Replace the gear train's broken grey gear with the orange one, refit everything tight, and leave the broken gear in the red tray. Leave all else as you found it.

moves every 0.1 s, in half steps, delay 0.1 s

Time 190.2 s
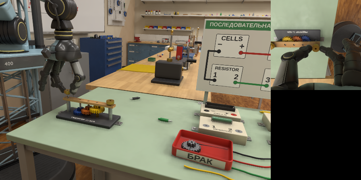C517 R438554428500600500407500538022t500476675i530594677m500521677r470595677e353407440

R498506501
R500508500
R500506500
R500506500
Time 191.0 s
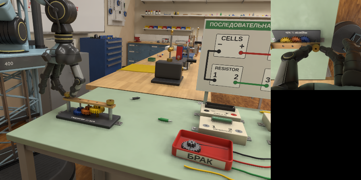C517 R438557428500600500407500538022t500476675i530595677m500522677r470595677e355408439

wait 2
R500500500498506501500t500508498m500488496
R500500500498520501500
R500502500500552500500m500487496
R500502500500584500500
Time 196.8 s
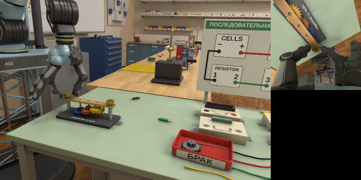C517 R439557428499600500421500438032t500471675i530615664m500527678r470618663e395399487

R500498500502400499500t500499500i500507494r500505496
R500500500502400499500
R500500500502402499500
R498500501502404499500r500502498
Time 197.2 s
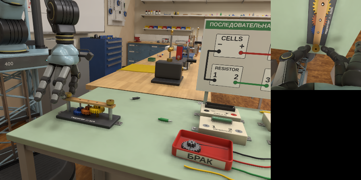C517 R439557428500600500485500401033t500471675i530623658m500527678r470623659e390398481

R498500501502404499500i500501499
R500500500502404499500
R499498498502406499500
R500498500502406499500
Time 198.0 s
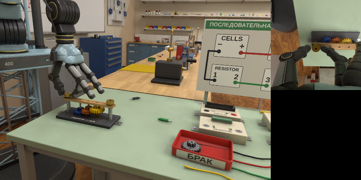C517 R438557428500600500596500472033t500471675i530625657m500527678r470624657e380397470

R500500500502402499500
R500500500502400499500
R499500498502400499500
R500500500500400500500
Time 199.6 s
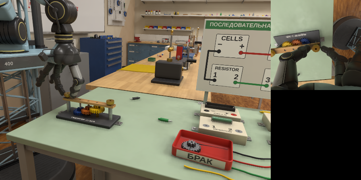C517 R438557428500600500410500544033t500471675i530625657m500527678r470624657e356407441

hold
hold
Rt500499500
R500498500500504500500t500503500m500496500
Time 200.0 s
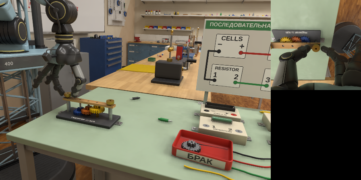C517 R438557428500600500407500537033t500471675i530625657m500527678r470624657e355408439

Rt500504500m500495500
R500498500500504500500m500495500
R500500500500506500500t500504500m500495500
R500500500500510500500t500504501m500500499
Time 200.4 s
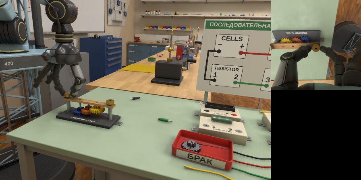C517 R438557428500600500408500539026t500474675i530625657m500523678r470624657e355408439

R500500500500518500500
R501500502500550500500t500502499i500499501m500494498r500499501
R500502503500582500500t500505498i500496504m500487497r500494505
R498502501498598501500t500508497i500493506m500482495r500493506
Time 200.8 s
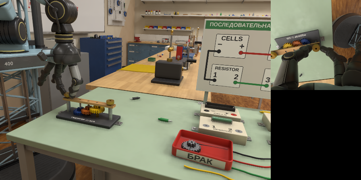C517 R438557428500600500422500563024t500475676i530624657m500523678r470624658e357406442

R500500500498600501500t500508497i500492506m500484495r500492506
R502500499500602500500i500492506m500485495r500492506
R502500499500602500500i500492506m500486495r500492506
R502500499501600502500t500508497i500492505r500492505
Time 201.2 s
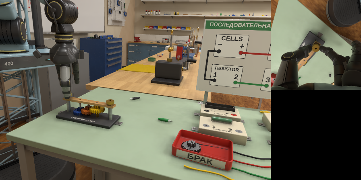C517 R438557428501600500486500599022t500476676i530615664m500522678r470614666e364402451

R502500499500600503500i500492505r500492505
R500500500498600501500i500492505r500492505
R500500500498600501500i500492505r500492505
R499500498498600501500i500492504r500492504
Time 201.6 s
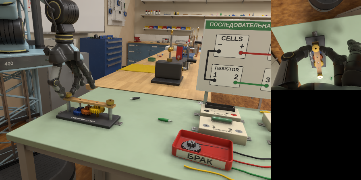C517 R438557428500600500557500582023t500475675i530605671m500521678r470604672e370399458

R500500497498600501500i500491504r500495502
R500500500500600500500r500497501
R499502498500600500500i500496502r500496501
R499502498498598501500
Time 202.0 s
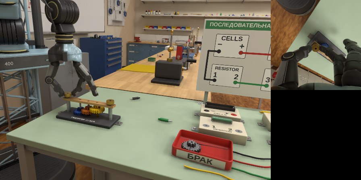C517 R439557428501600500598499521023t500476675i530596675m500521678r470597675e375398465

R500500500500596503500
R500500500500596503500
R499502498498596501500
R498500501498596501500
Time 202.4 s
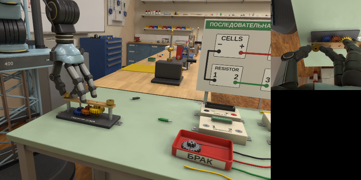C517 R439557428500600500587500451022t500475675i530595676m500521677r470594676e381397470

R498500501498596501500
R500502500498596501500
R498500501500596500500
R498500501500596500500
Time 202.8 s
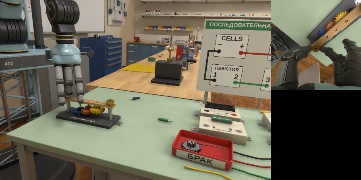C517 R439557428500600500533500406022t500475675i530594676m500521677r470594676e385397476

R498502501498596501500
R500502500498596501500
R500500500498596501500
R498500501501596502500
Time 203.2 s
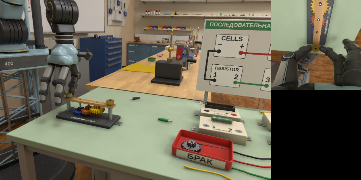C517 R439557428500600500462500407022t500475675i530594676m500521677r470594676e390398481

R500502500500596500500
R500502500498598501500e522506523
R501500502498600501500
R501502502498602501500
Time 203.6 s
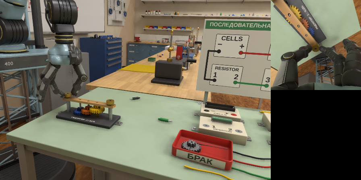C517 R438557428500600500410500456022t500475675i530594676m500521677r470594676e395398487

R501500502498600501500
R501500502498600501500
R502502499500600500500
R503500500500600500500
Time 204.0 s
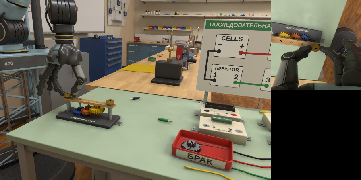C517 R438557428500600500405500530022t500476675i530594676m500521678r470594676e400400493

R502500499498588501500
R503500500498552501500
R502500499
hold
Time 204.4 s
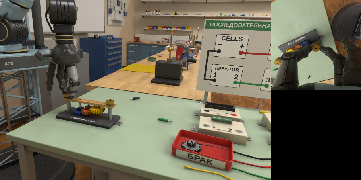C517 R439557428500600500432500573022t500476675i530594676m500522678r470594676e406402499

hold
R502500499500496500500t500506498m500491497
R502500499500492500500t500501500m500498500
R502500499500486500500t500499500m500501500
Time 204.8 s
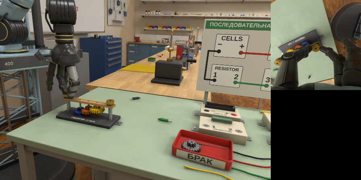C517 R438557428500600500431500572023t500476675i530594676m500522678r470594676e406403499

R501500502500474500500
R501502502502444499500t500499500
R500502500502416499500t500499500m500500499
R499500498502402499500t500497500i500504498m500503500r500504498
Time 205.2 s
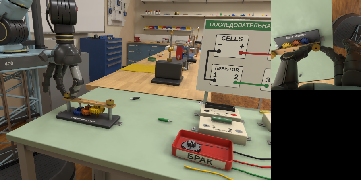C517 R439557428500600500412500548026t500474675i530594676m500524678r470594676e404402497

R499498498500398500500
R500498500500398500500
R500500500502400499500i500513493r500514493
R500500500502400499500t500499500i500519489m500501500r500518490
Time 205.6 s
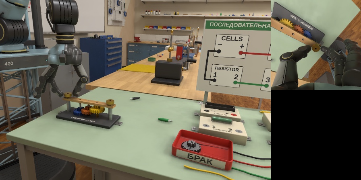C517 R439557428500600500403499475031t500472676i530598674m500526678r470598674e398399490

R499500498502400499500i500519488r500515490
R498500501502400499500i500514490r500513491
R498500501502400499500i500509493r500509493
R500500500502400499500r500507495
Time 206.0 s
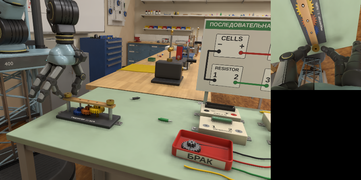C517 R439557428500600500447500415032t500471676i530620661m500527678r470619662e393398484

R500500500502402499500i500503498r500504496
R500500500502404499500
R498498501502406499500
R500498500502406499500i500501499
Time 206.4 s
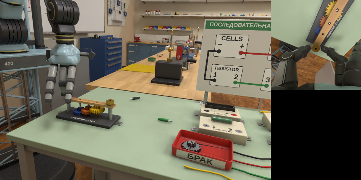C517 R439557428500600500517500401033t500471676i530623658m500527678r470623657e388397479

R500500500502404499500r500501500
R499500498502404499500
R499500498502404499500
R500500500502406499500
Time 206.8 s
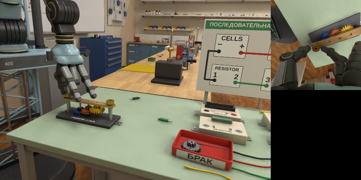C517 R438557428500600500578500437033t500471676i530623659m500527678r470625656e383397473

R500500500500406500500
R500498500500404500500
R498498501502400499500
R499500498502400499500
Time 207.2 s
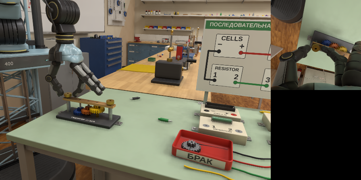C517 R439557428500600500600500504033t500471676i530623659m500527678r470625657e378398468

R499502498502400499500e472506463
R500502500502400499500
R500500500502400499500
R500498500500400500500
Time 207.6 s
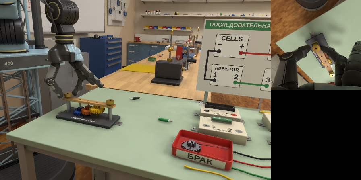C517 R438557428500600500570500571033t500471676i530623659m500527678r470625657e373399461

R500500500500400500500
R500500500502402499500
R500500500502402499500
R500500500500400497500
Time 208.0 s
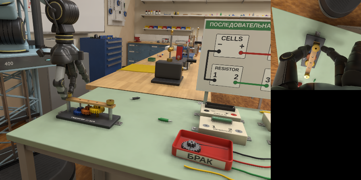C517 R438557428500600500503500600033t500471676i530623659m500527678r470625657e367401454

R500500500502400499500
R499500498500400500500
R500500500500400500500
R500500500502400499500
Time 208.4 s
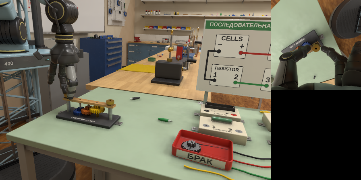C517 R438557428500600500434500575033t500471676i530623659m500527678r470625657e361404446

R500500500502420499500
R499500498499458498500
hold
hold
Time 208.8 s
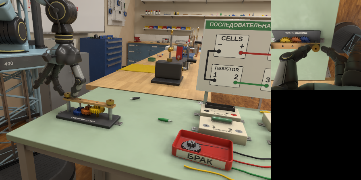C517 R438557428500600500407500536033t500471676i530623659m500527678r470625657e355408439

hold
R500500500500504500500t500502500m500497500
Rt500504500m500495500
R500500500500504500500
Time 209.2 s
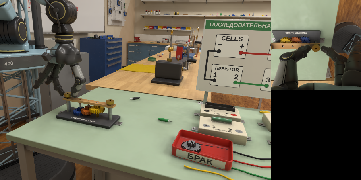C517 R438557428500600500408500538030t500472676i530623659m500526678r470625657e355408440

R500500500500506500500t500504500m500495500
R501500502500510500500t500504500m500499500
R501500502500518500500t500500501m500499500
R500502500501550502500t500503499i500500499m500493498r500499501
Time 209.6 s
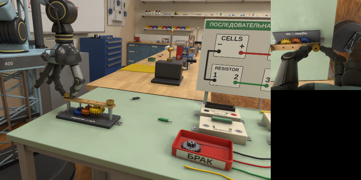C517 R438557428500600500410500544024t500475676i530623659m500523678r470625657e356407440

R500502500501582502500t500506497i500497503m500487495r500495505
R500500500500598500500t500509496i500493506m500485494r500491508
R500500500500602500500t500508497i500492506m500486495r500492507
R500500500500600500500t500509497i500492506m500485495r500492506
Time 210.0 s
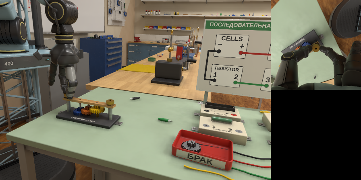C517 R438557428500600500450500587022t500476675i530617663m500521677r470618663e361404446

R502498499498600501500i500494505r500492506
R500498500498600501500i500493504r500494504
R502500499498600501500i500496503
R500500500500600500500
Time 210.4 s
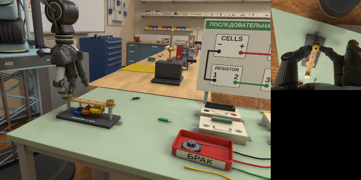C517 R438557428500600500523500597022t500476675i530607671m500521678r470607671e367401454

R500500500500600500500
R500500500500602503500
R502500499500602503500
R500500500498600501500
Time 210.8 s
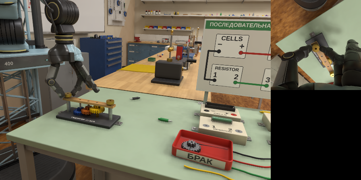C517 R438557428500600500584500555022t500476675i530607671m500521678r470604673e373399461

R499500498498600501500
R500500500498600501500
R500500500500600500500
R500500500500598500500
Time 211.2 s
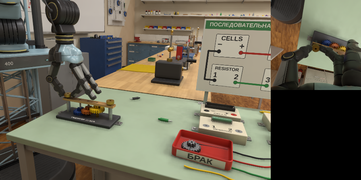C517 R439557428500600500599500483022t500476675i530607671m500521678r470604673e379398468

R500500500498596501500
R500500500500596503500
R500500500498596501500
R499500498498596501500
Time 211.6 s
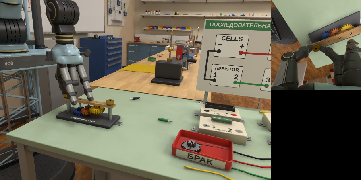C517 R439557428500600500563500422022t500476675i530607671m500521678r470604673e383397473

R500500500498596501500
R500500500500596500500
R500500500500596500500e516502518
R500500500498596501500
